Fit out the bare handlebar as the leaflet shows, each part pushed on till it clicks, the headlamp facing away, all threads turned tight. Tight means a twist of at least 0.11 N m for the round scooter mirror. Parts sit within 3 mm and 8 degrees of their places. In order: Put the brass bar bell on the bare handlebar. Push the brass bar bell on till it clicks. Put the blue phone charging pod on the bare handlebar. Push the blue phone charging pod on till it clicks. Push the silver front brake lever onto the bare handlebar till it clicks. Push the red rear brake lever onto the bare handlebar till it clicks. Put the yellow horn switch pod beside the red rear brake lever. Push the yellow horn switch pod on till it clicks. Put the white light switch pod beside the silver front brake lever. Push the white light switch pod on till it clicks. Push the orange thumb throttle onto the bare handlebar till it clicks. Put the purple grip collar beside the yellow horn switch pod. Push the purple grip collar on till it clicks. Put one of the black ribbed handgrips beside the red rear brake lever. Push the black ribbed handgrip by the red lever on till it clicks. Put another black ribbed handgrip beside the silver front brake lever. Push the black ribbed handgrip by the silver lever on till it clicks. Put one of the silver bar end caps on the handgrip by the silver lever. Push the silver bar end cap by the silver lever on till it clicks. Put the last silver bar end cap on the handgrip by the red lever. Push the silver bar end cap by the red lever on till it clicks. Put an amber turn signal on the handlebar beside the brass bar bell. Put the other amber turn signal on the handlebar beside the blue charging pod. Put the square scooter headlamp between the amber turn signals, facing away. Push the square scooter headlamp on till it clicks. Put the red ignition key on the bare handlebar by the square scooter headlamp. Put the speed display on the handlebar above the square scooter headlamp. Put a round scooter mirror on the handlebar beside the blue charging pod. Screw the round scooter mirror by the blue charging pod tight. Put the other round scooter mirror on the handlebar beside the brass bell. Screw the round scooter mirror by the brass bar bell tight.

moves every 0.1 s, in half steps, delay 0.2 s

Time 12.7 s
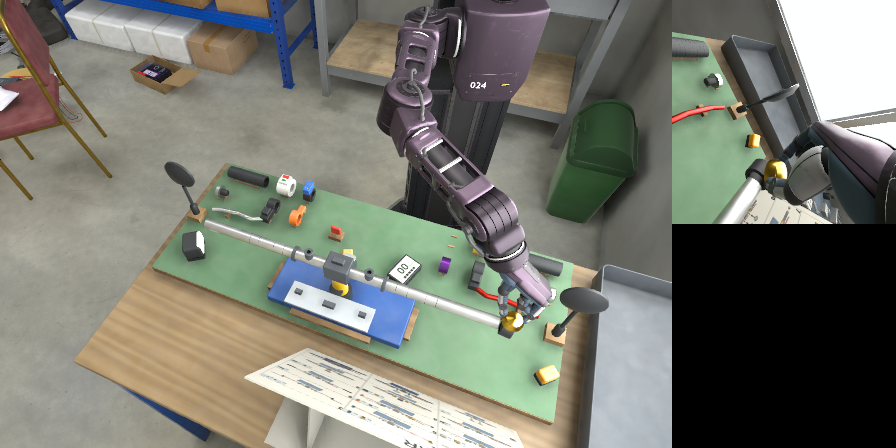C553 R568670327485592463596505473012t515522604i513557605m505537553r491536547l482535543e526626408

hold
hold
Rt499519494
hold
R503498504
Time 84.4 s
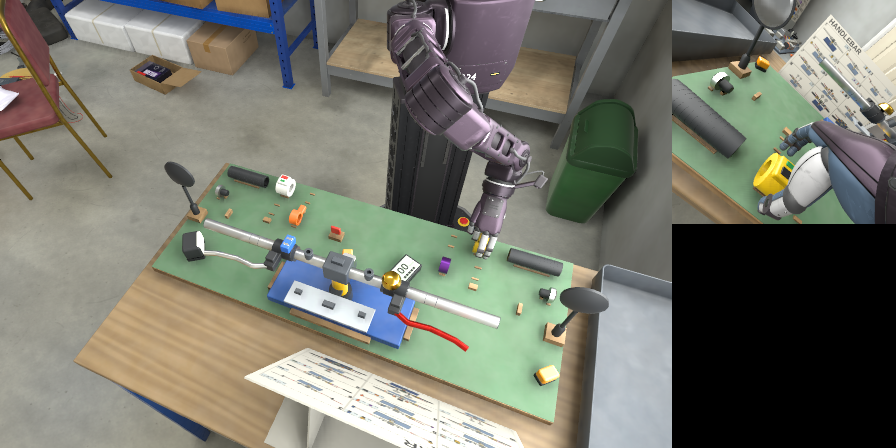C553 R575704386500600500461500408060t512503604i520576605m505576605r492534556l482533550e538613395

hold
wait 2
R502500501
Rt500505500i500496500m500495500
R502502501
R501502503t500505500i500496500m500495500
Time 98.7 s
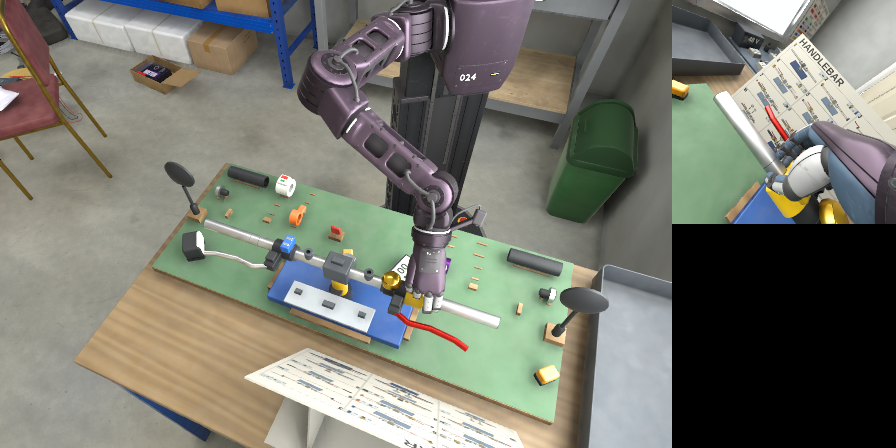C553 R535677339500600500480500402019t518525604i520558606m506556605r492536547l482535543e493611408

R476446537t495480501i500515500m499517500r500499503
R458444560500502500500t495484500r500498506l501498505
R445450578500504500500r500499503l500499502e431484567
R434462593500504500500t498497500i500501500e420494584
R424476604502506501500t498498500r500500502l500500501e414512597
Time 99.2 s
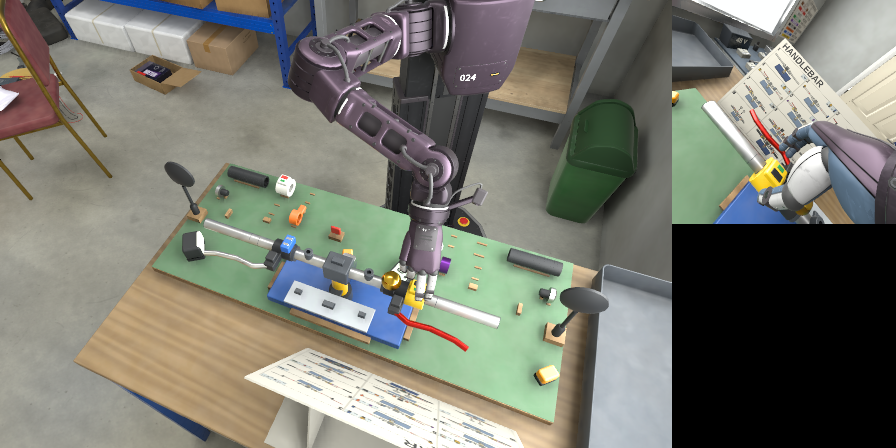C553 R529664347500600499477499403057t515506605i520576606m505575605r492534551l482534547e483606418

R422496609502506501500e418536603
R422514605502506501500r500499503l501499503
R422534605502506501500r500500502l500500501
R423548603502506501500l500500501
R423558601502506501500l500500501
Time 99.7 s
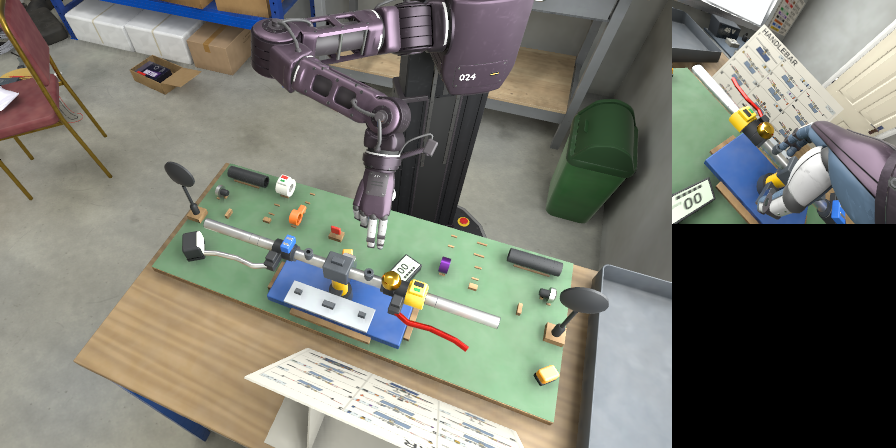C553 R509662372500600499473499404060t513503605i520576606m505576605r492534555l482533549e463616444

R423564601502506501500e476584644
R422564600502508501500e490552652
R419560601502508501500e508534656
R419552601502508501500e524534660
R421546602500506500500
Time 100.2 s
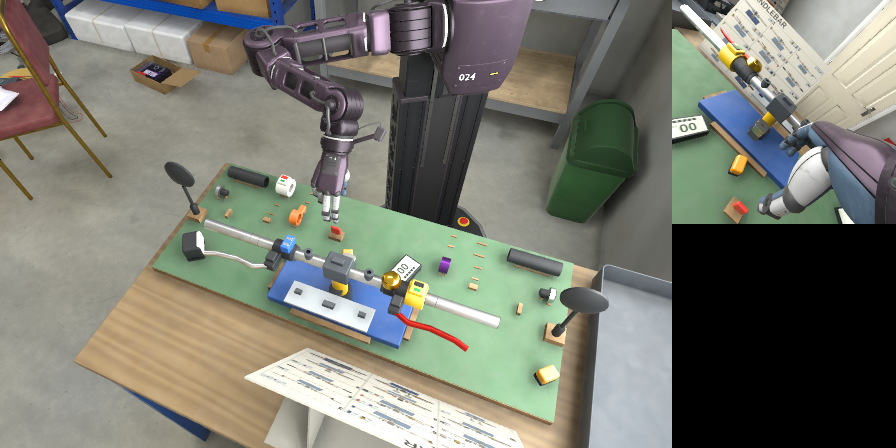C553 R489677397500600499467500406060t513503605i520576606m505576605r492534555l482533550e458634479

R419540606500506500500
R420534604500506500500e560496630
R423530598502506501500
R432528587e545452579
R448526564e525440545
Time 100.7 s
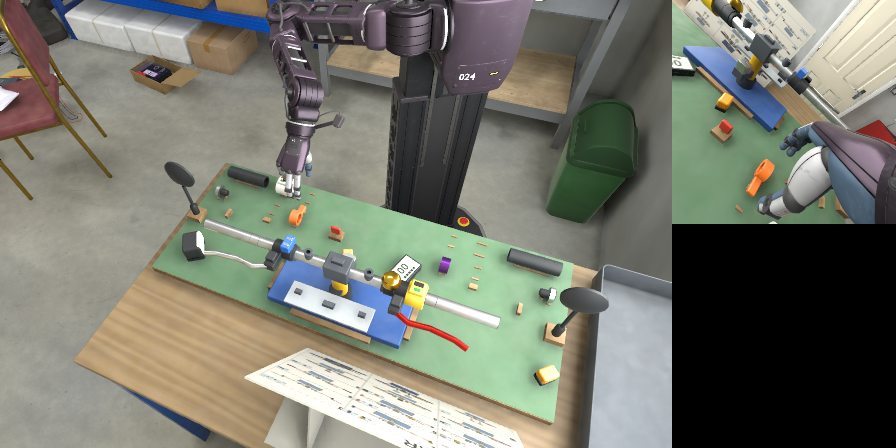C553 R468687423501600499462500407060t513503605i520576606m505576605r492534555l482533550e470636514

R468522540499502502500e511450519
R485516517
hold
hold
R503500499
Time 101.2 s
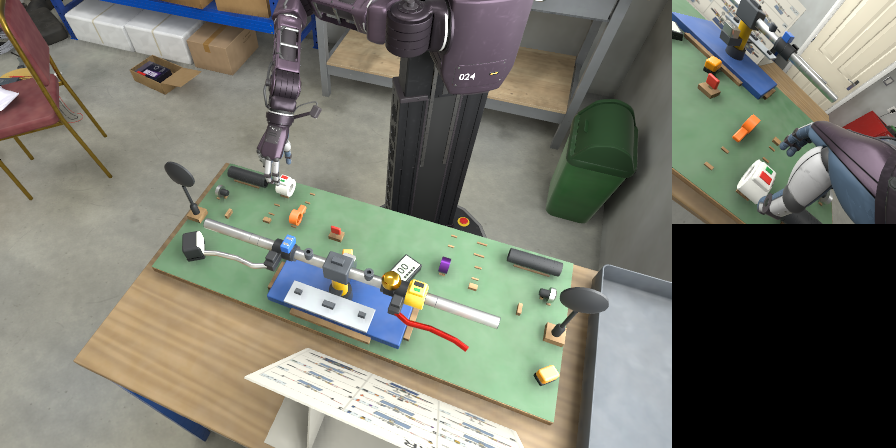C553 R458693436500600499461499408060t513503605i520576606m505576605r492534555l482533550e474626520

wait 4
R503500495
hold
hold
hold
R504526495500502500500e493504488
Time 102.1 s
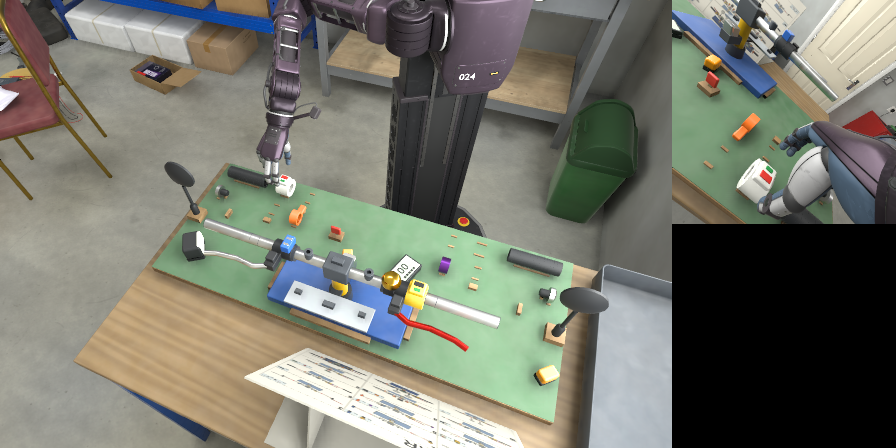C553 R458693435500600499461499408060t513503605i520576606m505576605r492534555l482533550e474627520

R506552496500504500500e488516483
R504560495e488524483
R502550496e490520484
R503530499e492508485
R503512499e495502491
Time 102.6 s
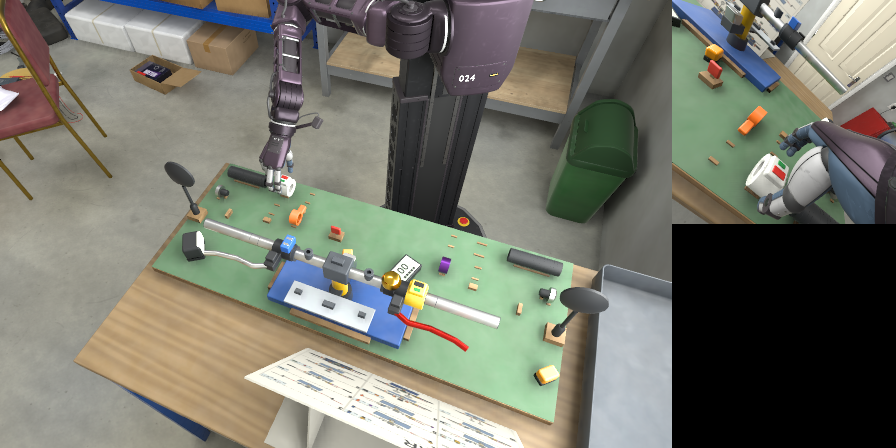C553 R458702435500600499459499409060t513503605i520576606m505576605r492534555l482533550e472630517

Re499502497
hold
hold
R503500499t500504500i500496500m500495500
R503502499
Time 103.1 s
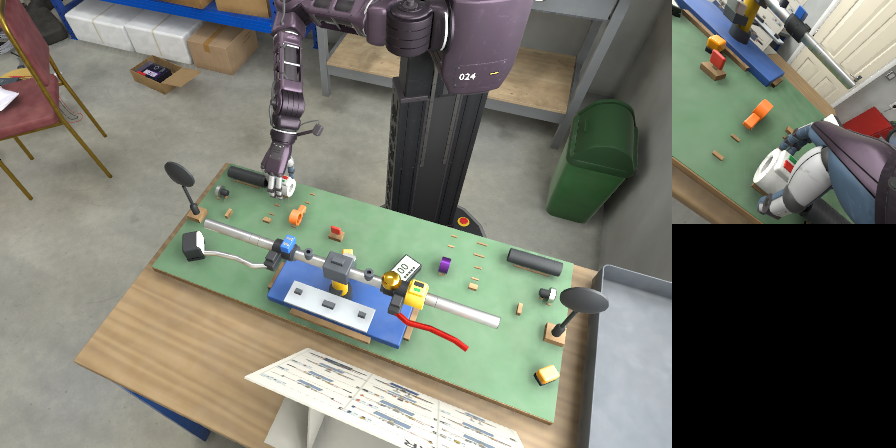C553 R458705435500600499459499409060t513503605i520576606m505576605r492534555l482533550e471631516

Rt500504500m500495500
Rt500504500i500496500m500495500
Rt500504500m500495500
Rt500504500i500496500m500495500
Rt500504500i500496500m500495500
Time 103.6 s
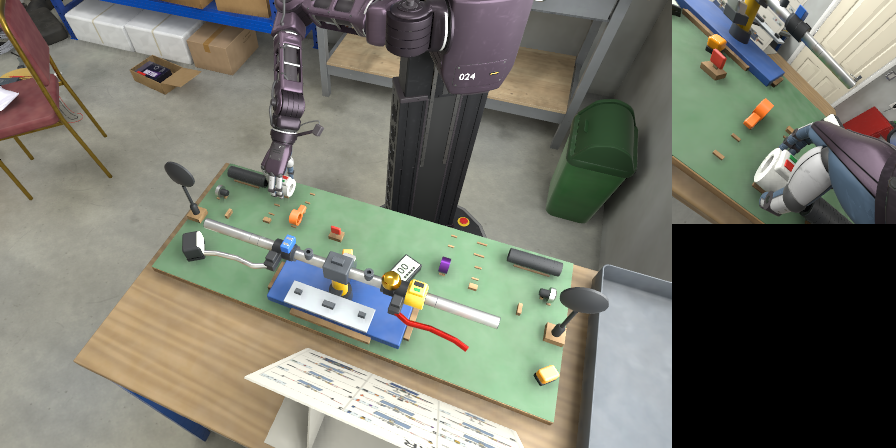C553 R458705435500600499459499409049t513508605i520571606m505569605r492534555l482533550e471631517

Rt500499500i500496500m500499500
Ri500495500
R501498498i500495500
R499484497i500494500
R495470491t500512499i500496499m500494499r500500499l500500499
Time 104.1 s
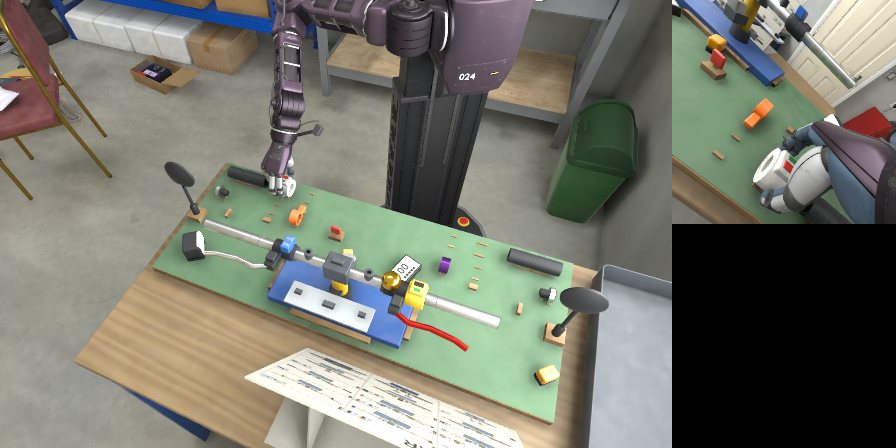C553 R458705435500600499459499409045t513508605i520566606m505566606r492534555l482533550e471631517

R483462479t501524496i499491498m500489497r500500497l501500498
R468464465t503533492i498487496m500486495
R444468445i498486497l501500498
R428468428t503532492i498483496m499484495r500500498l500500498
R417468423r500500498e461470413
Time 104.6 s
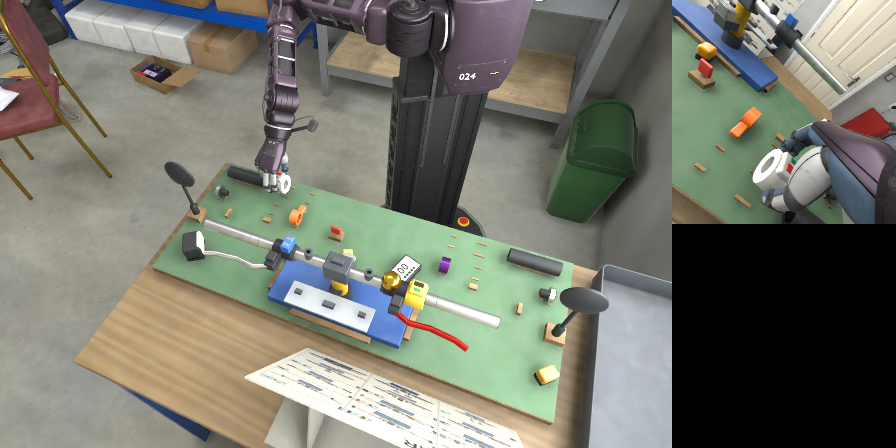C553 R453698430500600499459499409040t513511604i520564605m506564605r492534553l483533548e467623510

R415466422500498500500r500500498l500500498e468482418
R414462424e473498421
R417458423r499500498l501501498
R423454419
R431450417
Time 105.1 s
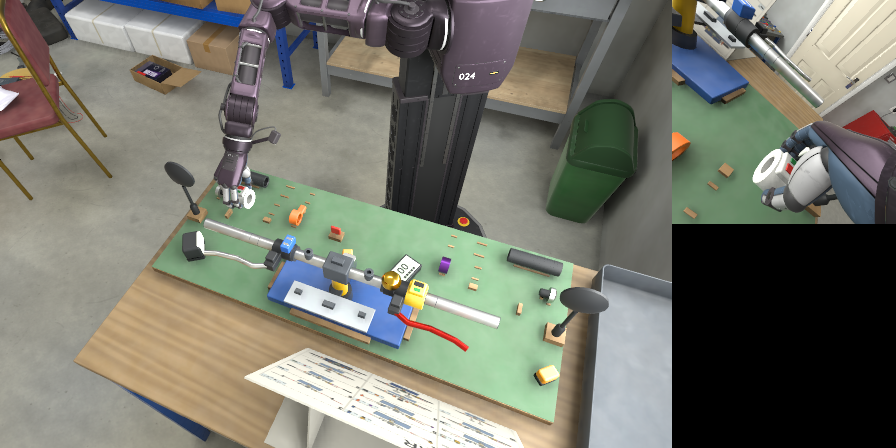C553 R434691413501600500460500408040t513510605i519563605m505563605r492534551l482533546e460619493

R445452419i499484496r500501498l500500499
R461458428501500503500
R482470445
R500482462
R508492484499500502500r500501499l500501499
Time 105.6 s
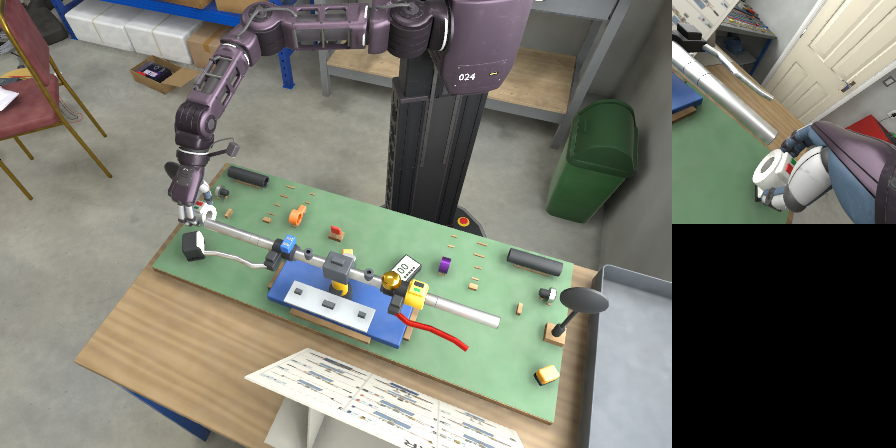C553 R417679392501600500460500408040t513510605i520563605m505563605r492535548l482534544e457623470

R507496494
hold
hold
R503498499
hold
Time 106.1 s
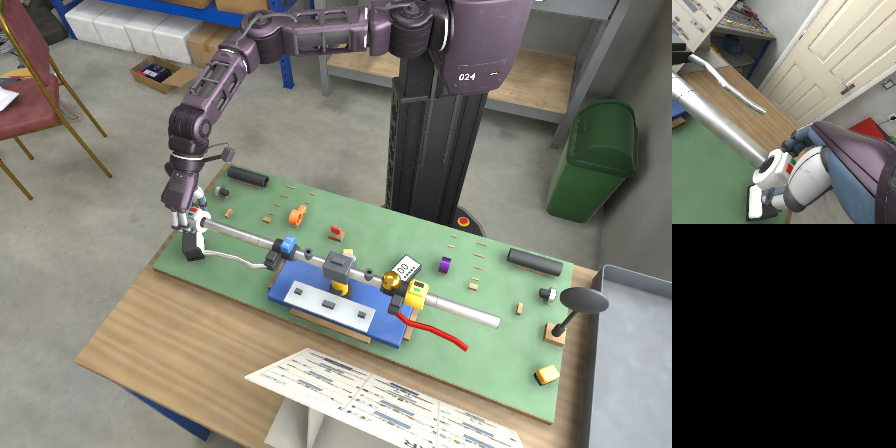C553 R418678388500600500460500408040t513510605i520563605m505563605r492535547l482535543e457624469

hold
hold
hold
R504498502
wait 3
R506498501503500512500
R508498502505500522500
R509496500504500520500
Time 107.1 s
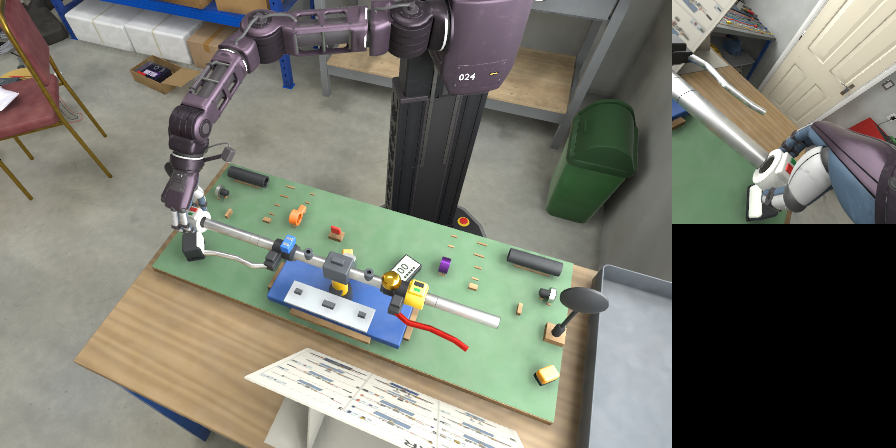C553 R418678388499600500460500408040t513510605i520563605m505563605r492535547l482535543e457624469

R507496499
R508498497
R508500497
R510500498
R511498496
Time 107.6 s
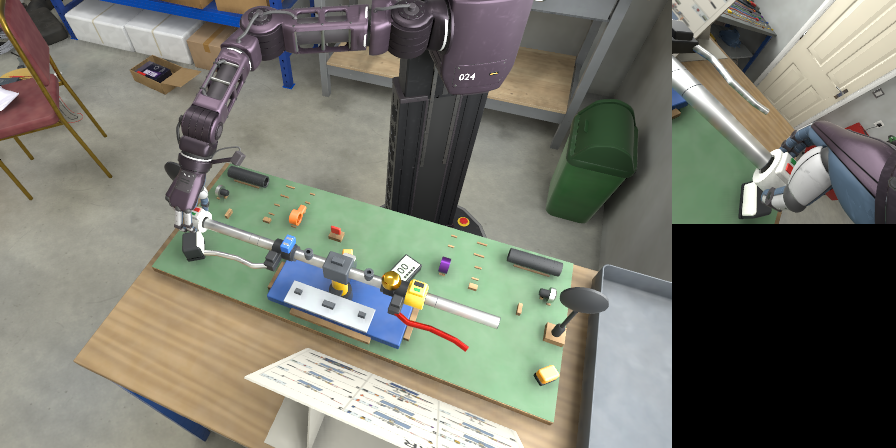C553 R419677388489599502460497408040t513510605i520563605m505563605r492535547l482535543e457623470

R511498496
R511498496
hold
hold
hold
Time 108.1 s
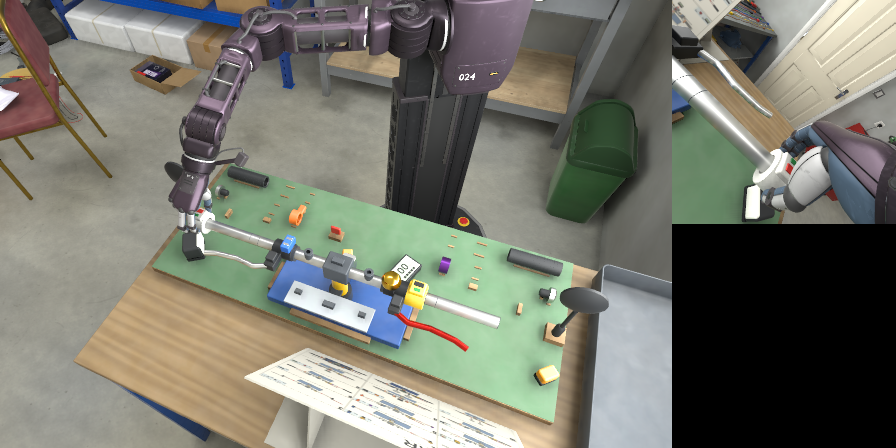C553 R421677387489599502461497408040t513510605i520563605m505563605r492535547l482535543e457623470

hold
R504498500
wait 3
R532500489t504544483i498478494m500479493
R563500474t505548479i498475492m500477491
R590498463t505550477i497473491m499475490r500501500
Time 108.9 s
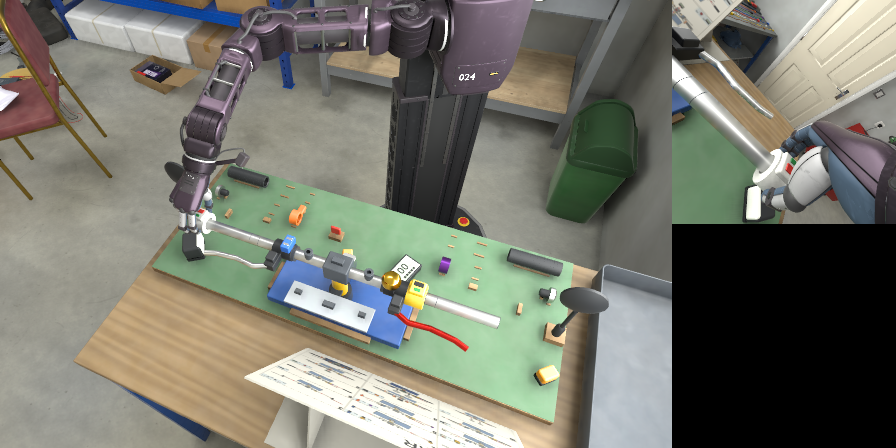C553 R423677387489599502460497408040t513511605i520563605m505563605r492535547l482535543e457623470

R603498456m498474489
R608498454i497472491
R605500457
R593500462501500498500
R580500467
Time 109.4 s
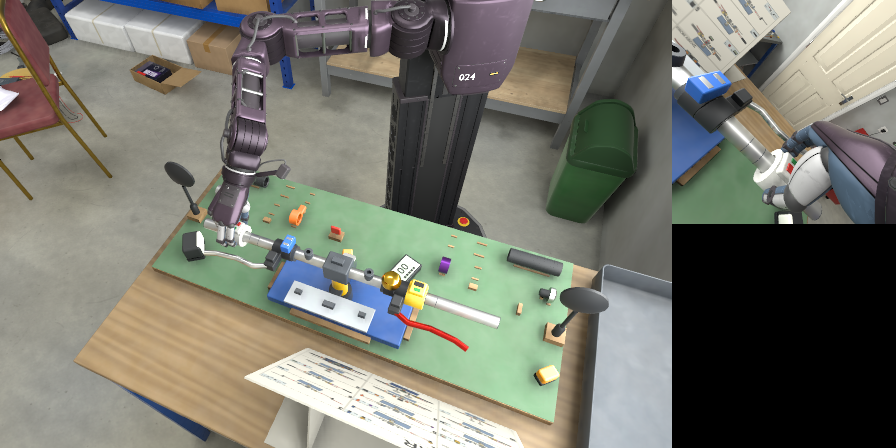C553 R447677376488599502460497408039t512511605i519563605m505563605r492536547l482535543e457624464

R555498477501506498500
R537498487500510500500
R524498491500512500500
R527498490500512500500
R529498490500510500500
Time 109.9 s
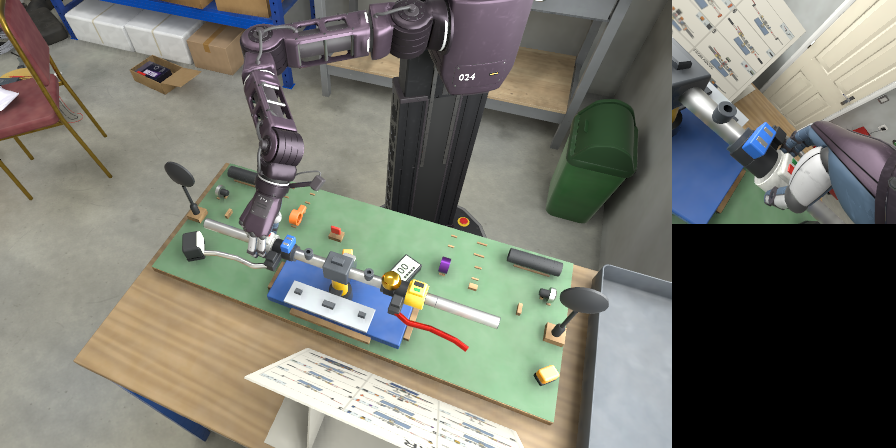C553 R458677372489599503456498410039t509512604i519563605m505564605r492536547l482535543e458625458

R529498490500506500500t513548477m499472488l500501500
R528498491t513548478m499472489
hold
hold
R520496494
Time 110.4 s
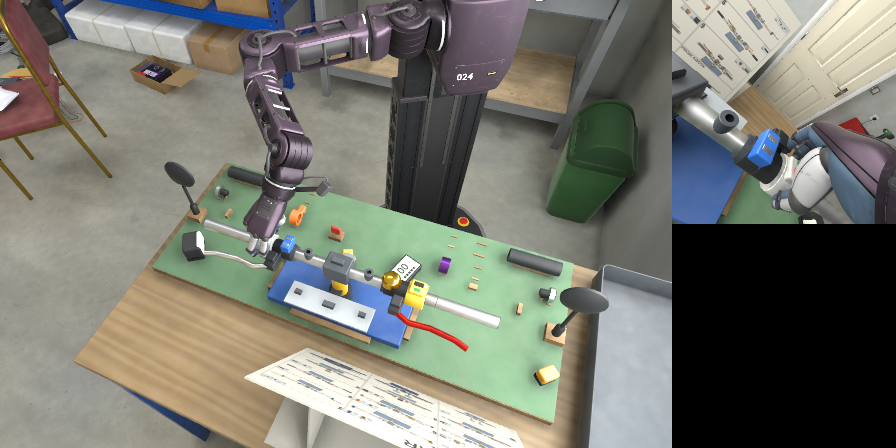C553 R460678371489599504449497414039t500513603i517563605m497565606r492536547l482535543e459626454

hold
R513496495499494497500t516544483i500475492m507474490
R501496503499484497500t515540486i500477493m507476491
R493496506500480500500t515538488i500479494m506477492
R490498506500482500500t512536489m502478492
R493498506500488500500t508535489i499480495m501480493
Rt505535490i498481495m501481494
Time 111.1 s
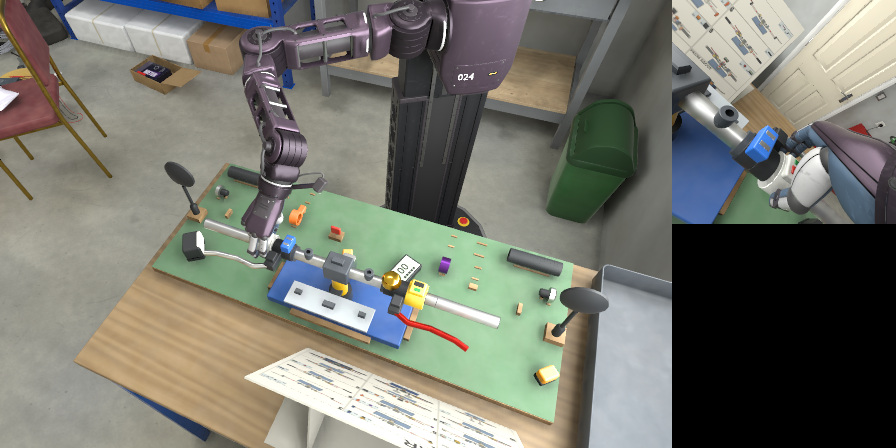C553 R458677371489599503455498411039t505512604i519563606m503565606r492536547l482535543e459625457

Rt503534490i498481495m501482494
hold
Rt502533490
Ri498482495
Rt501533491
R498498504m500483494
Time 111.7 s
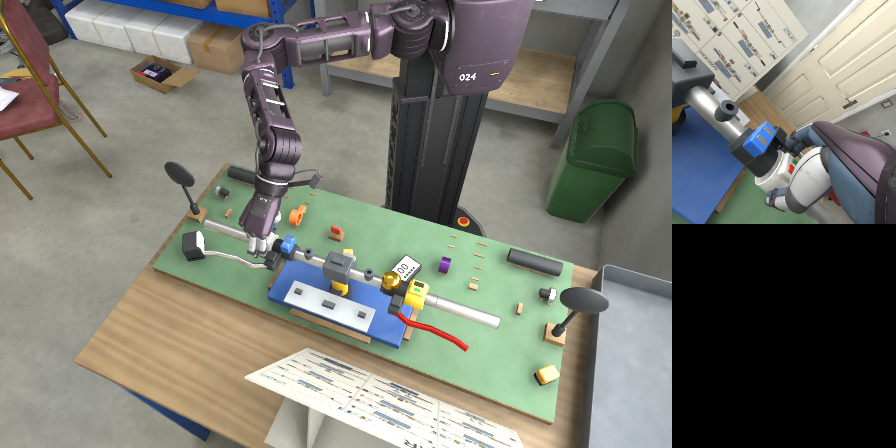C553 R458677372489599502460498408040t509511604i520563606m505564606r492536547l482535543e458625458

hold
Rt500532491
R501498503494500504500
R505498503488502506500t499532491i498483496
hold
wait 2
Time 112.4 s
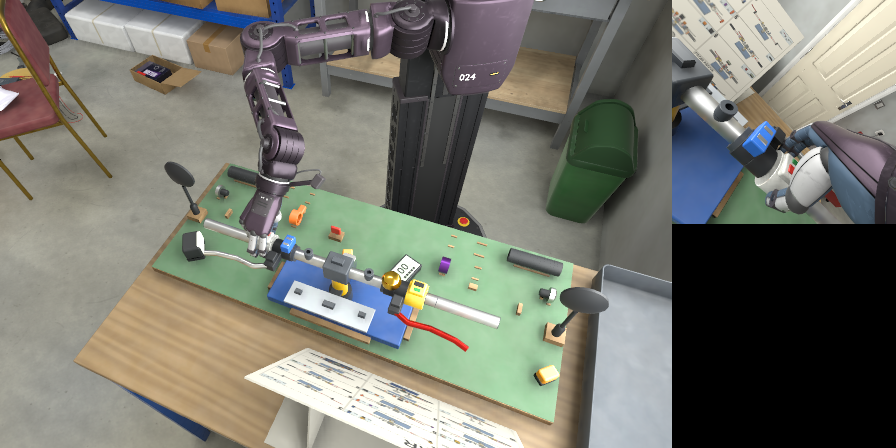C553 R458677372487599498459493409040t507511604i521563606m505564606r492536547l482535543e458625459

R504498502t499517497i499492499m500491498
Rt501500500i499500500m500499500
Rt500498500i500502500m500502500
Rt500496500i500504500m500504500
Rt501491499i500509499m500509499r500500501l500500501
Rt503494500i499509499m500509499r500500503l500498504
Rt504498500i499505499m500504499r500499504l500499503
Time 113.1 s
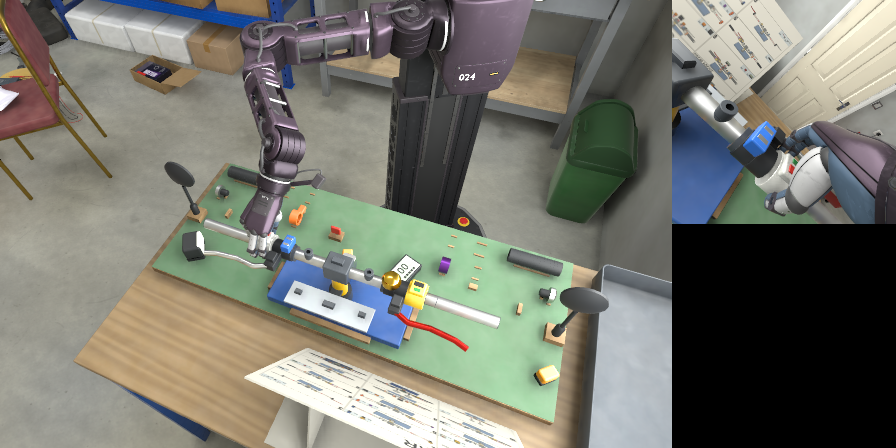C553 R458677372487599498459492409045t508508604i521566606m505567606r492536547l482535543e458625460

Ri499501500r500498506l501498504
R494500504499506497500t502502500l500500502
R481500511501514489500m501499500
R470500517501522483500r500500502l500500501
R465500519502524481500l501499502
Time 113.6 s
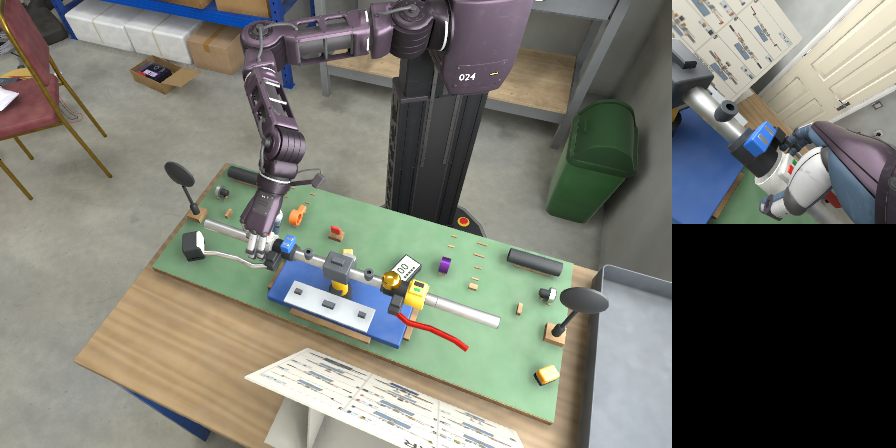C553 R457677372488599498457493410056t512504604i520573605m505573605r492534554l482534548e458624460

R473500516501518485500l501499502
R487498509
R499498502501504498500r500499500l500500501
hold
hold
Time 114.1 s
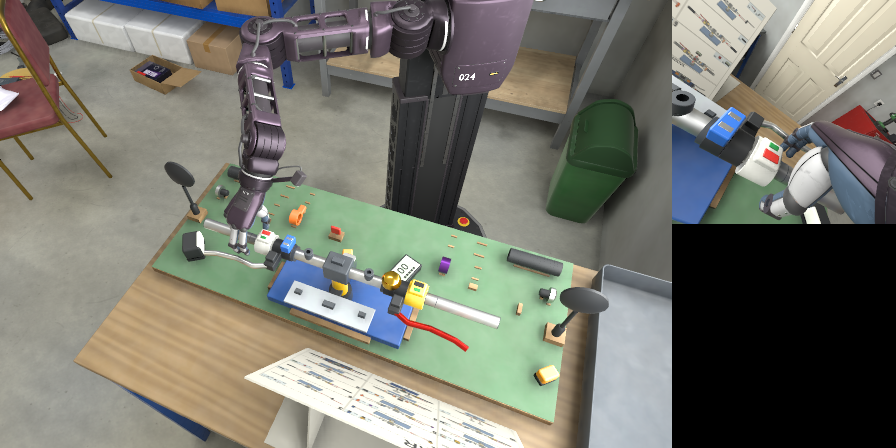C553 R451678375500600499444500417056t512505604i520573605m506573605r492534555l482533550e458624462

Rt501508500i500493500m500494500
Rt501514500i500487500m500488500
Ri500488500m500488500
Rt500511500i500489500m500488500
Rt500501500i500499500m500499500
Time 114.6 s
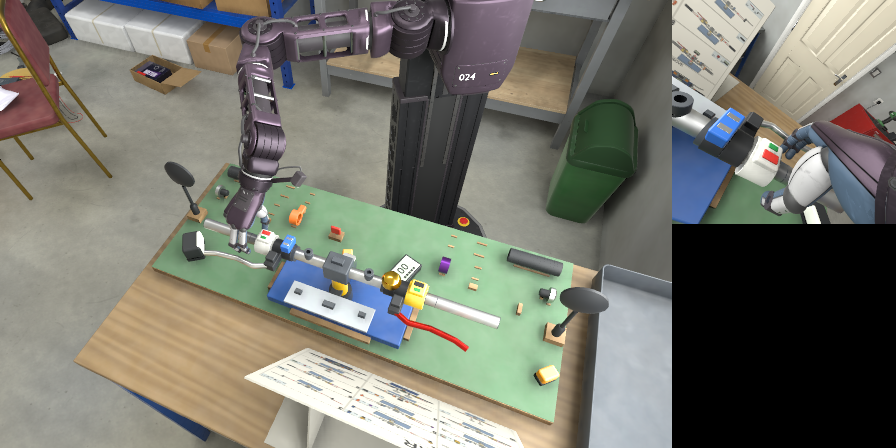C553 R451677375500600500443500418044t513511604i520567605m506568605r492533555l482533550e458624462

Rt500506499i500497499m499498499r500501499l500500499
Rt501509498i500496499m499496498r500500497l500500498
Rt501511498i500494499m500494499l501500498
Rm500495499r500500498l501500498
Rt500507499i499496500m500494499r500500498l501500498
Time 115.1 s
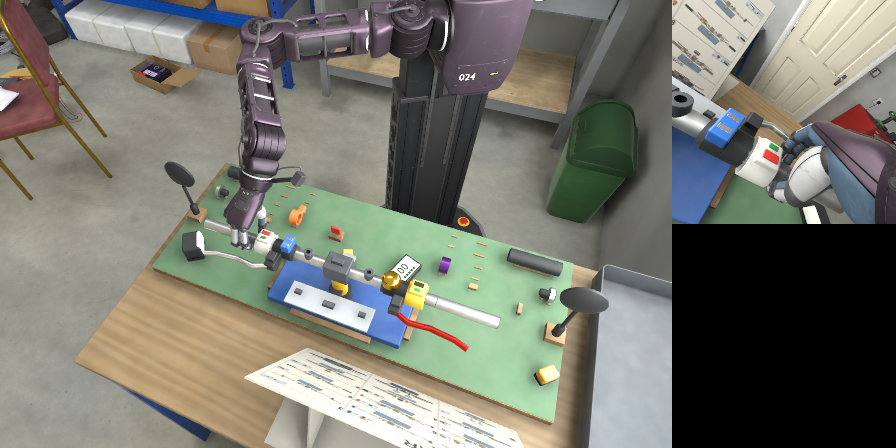C553 R451677375500600500443500418021t513524603i520556604m505558604r492534554l482533549e458624462

Rr500500498l500500498
Rt501508498i499495499m500493498r500500498l500500498
R504500500t501509498i500495499m500493498r500500498l500500498
Rr500500498
R509500500500502500500r500500498l500501498
R518500495500516500500
R529500490500526500500
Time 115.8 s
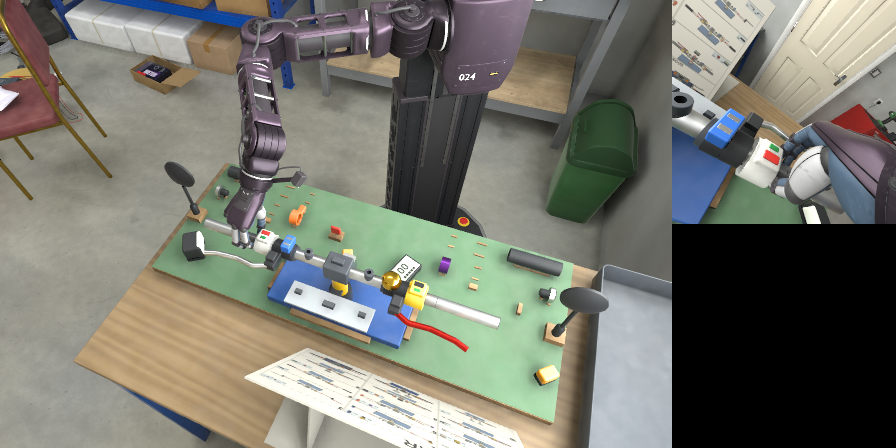C553 R451677375500600500443500418018t513525604i520554605m506557605r492533549l482533545e458624462

R538500485500514500500t503507498r499501499l500501499
R541500484500496500500t507505499i499496499m499493498
R540500486498510499500t507504499i500496499m499493498
R536500488498530499500r500501499
R533500487500516500500t508505500i501494499
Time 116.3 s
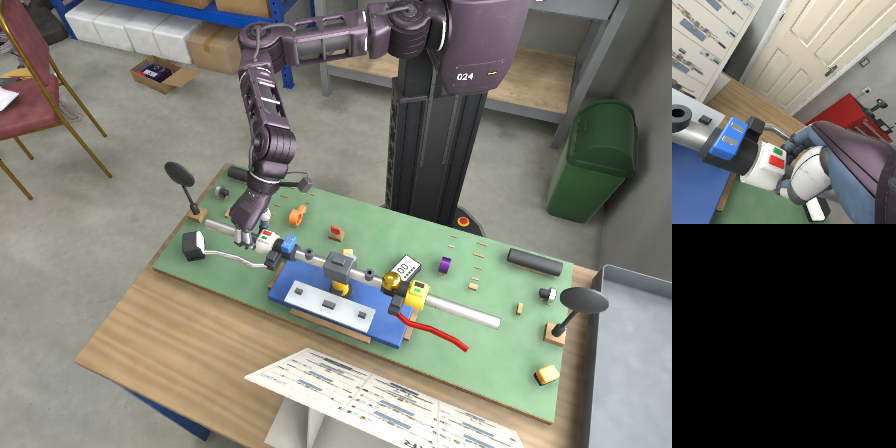C553 R453677375499600500435500424017t506527603i518556605m505559606r491534548l482535543e458625458

R530500488501490498500t510504500i501493498m500489497r500501500
R527500489499482497500r500501500
R526500488499488497500m500489497
R512500493501490498500
R501500498501490498500
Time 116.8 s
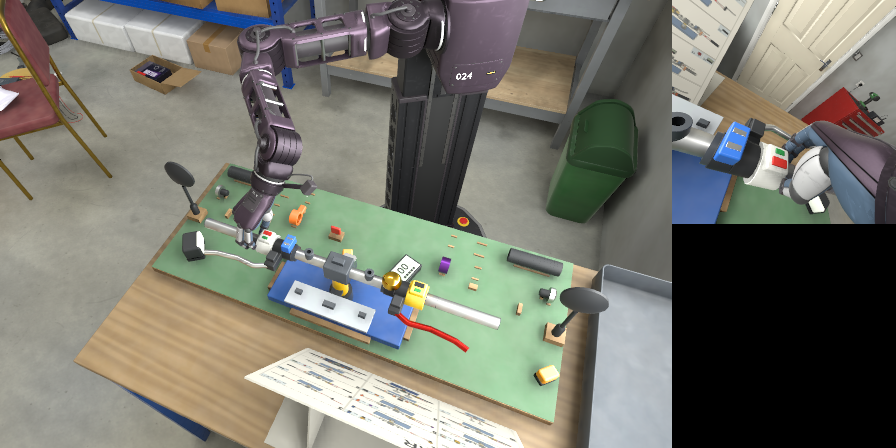C553 R454677375499600500430499428017t503530601i518557605m506561606r492535547l482535543e458625458

R501500498
R505500498498496499500
hold
hold
R509500495t505505499i500495499m499493498
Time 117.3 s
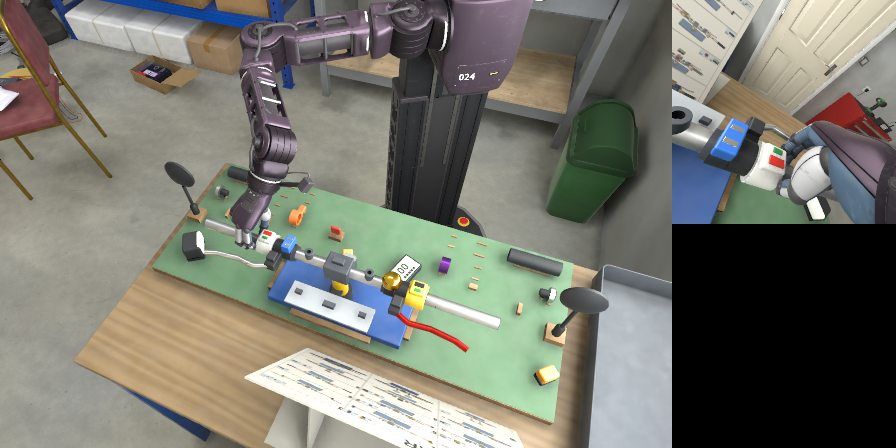C553 R453677375500600500434500425017t506528602i519555605m506559606r492536547l482535543e458624459

R505498498500492500500t502502500i500498500m499496499
R497496501500480500500t500501500i500501500m500500501
R494486504500478500500t500498500i500502500m500502500e496500518
R496468505500486500500t499497500i500504500m500504500e495500515
R498460508499494497500m500504499e497498516
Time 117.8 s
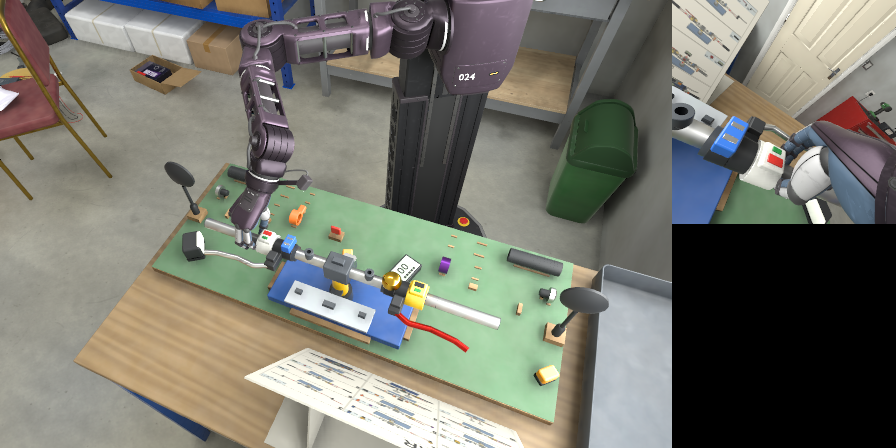C553 R453677375500600500441500419019t507526603i519556605m506559607r492536547l482535543e458624461

R502466514t502495501m500501499r500500502l500500502e498496519
R505482527500498496500t504495501i501501500r500499503l500499503
R508494539499496493500t505495501i501501500r500498504l501498503
R511510556499494488500m499499500r500499505l500499504
R519528573499490484500t502498501r500500503
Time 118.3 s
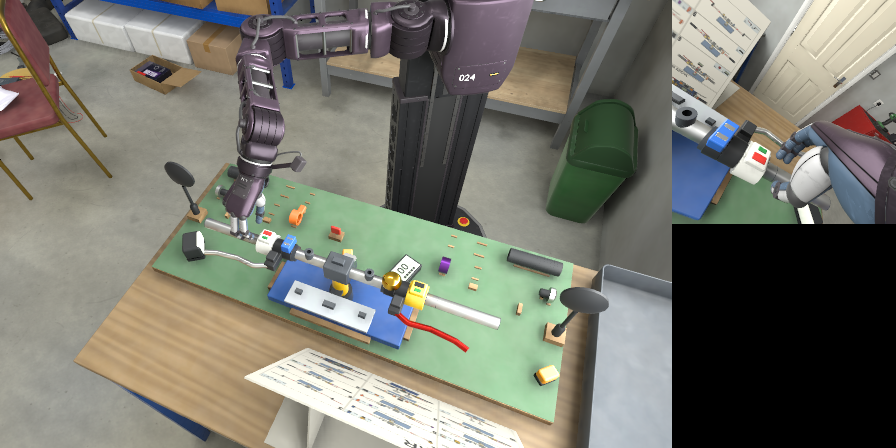C553 R453670379503600499445501417028t509521604i519560605m506562605r492535549l482534545e457623468

R527546588499488479500r500500503e505492587
R533556593499486475500l500500501
R537564590499486473500t501500500r500500502l500500501
R534568582502488477500
R527562564501492483500r500500501
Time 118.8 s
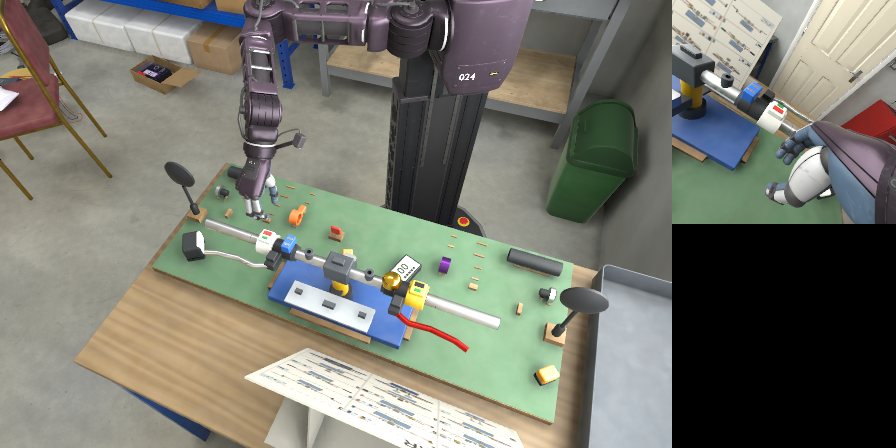C553 R457678396517599499453507412030t512518605i520560605m505561605r492534554l482533549e458621484

R520556543501494489500l501499501
R513540524501496494500
hold
R503504499
hold
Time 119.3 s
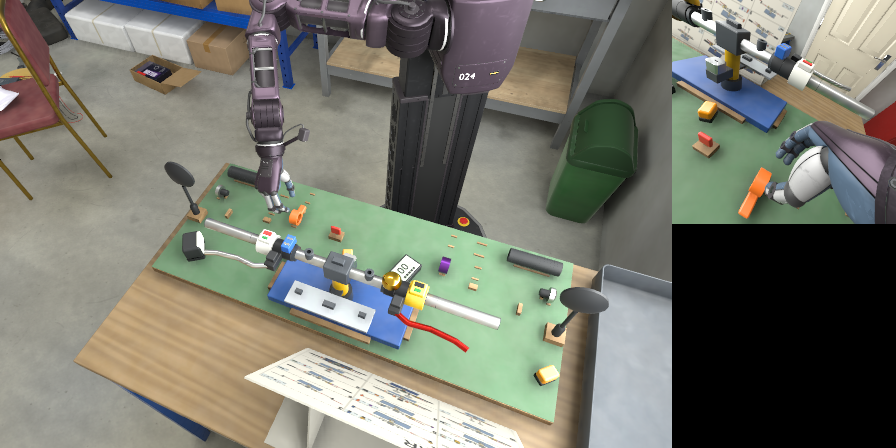C553 R463693411530595501460513409030t512518605i520560605m505561605r492534555l482533550e460620493

hold
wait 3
R504500497
hold
hold
hold
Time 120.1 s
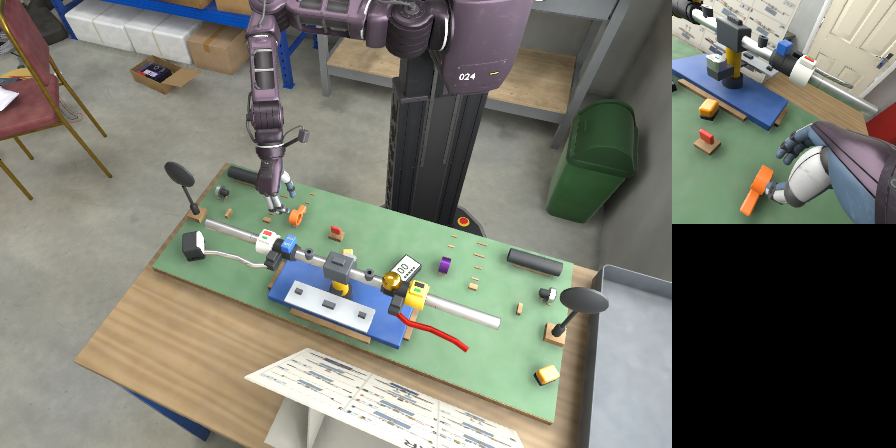C553 R464693411530595501461514409030t512518605i520560605m505561605r492534555l482532550e460620493

Rt500499500i500502500m500499500
Rt500493501i499509501m500492495
Rt500483501i496519501m499479480
Rt500476499i496524499m500479468
Rt501478498i495519497m499487468
Rt500486498m501495477
Ri497503499
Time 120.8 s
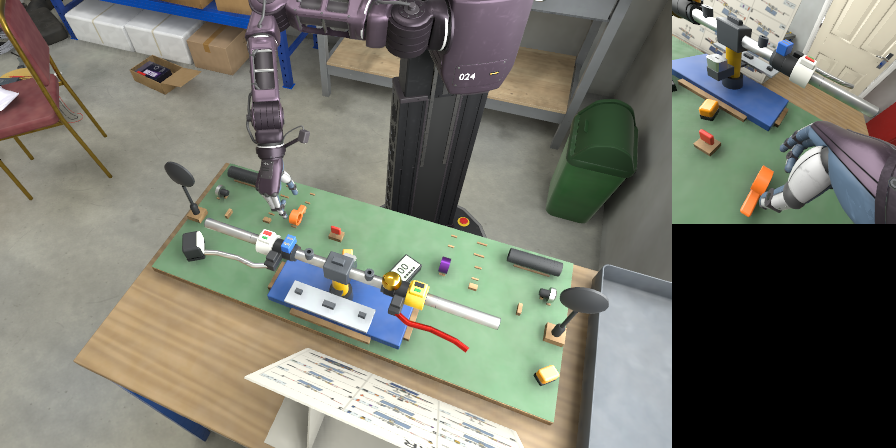C553 R464693411530595501461514409044t512503606i517579607m504541586r492534555l482532550e460620493

Rm501499495
Rm500500498
Rt500503501i499498501
R503504499t500516501i499489501
R503510499i500489501
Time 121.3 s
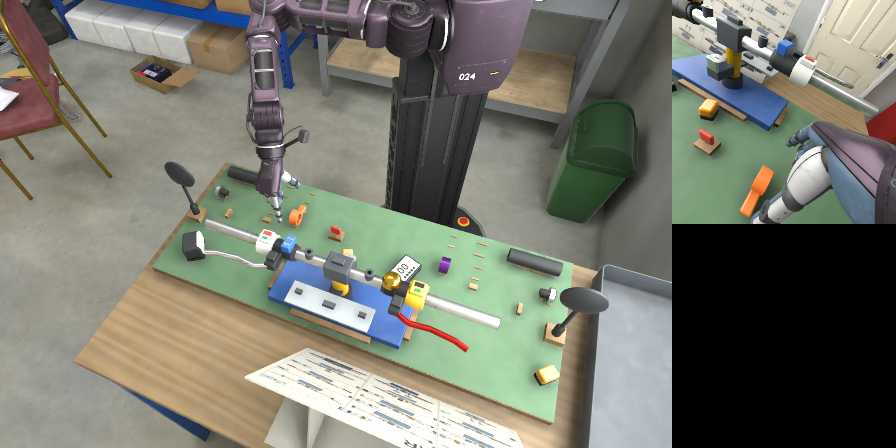C553 R464693411530595501461514409060t512490603i513588604m505537563r492534555l482532550e460620493

R504514497t500512500i500488500
R504514497t500509500i500490500
R504512497t500509500i500490500m500500499
R504512500t500502500i500499500m500499500
R505512498t501509499i501492499e498510495
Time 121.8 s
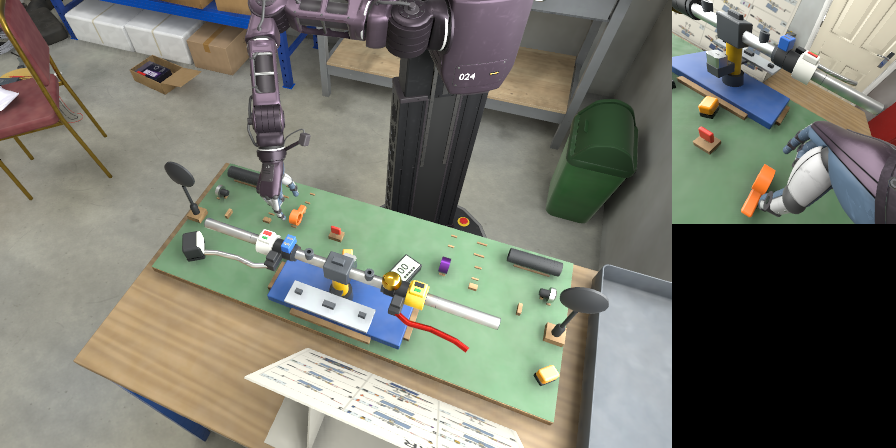C553 R464696411530595501461514409036t513507605i512573605m505537563r492534555l482532550e460620492

R504512497t500499500i500499500
R503512499
R503512499i500503500m500501500
R504512500
R504510500i500501500
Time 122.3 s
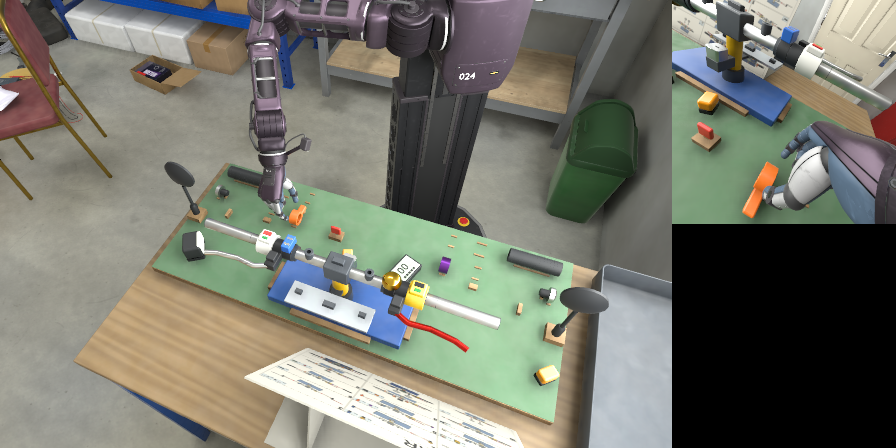C553 R464699411530595501461514409027t513512605i513567605m505536563r492534555l482532550e459622490

R503510499
R503512499
R503514499
R504512500
R504512500
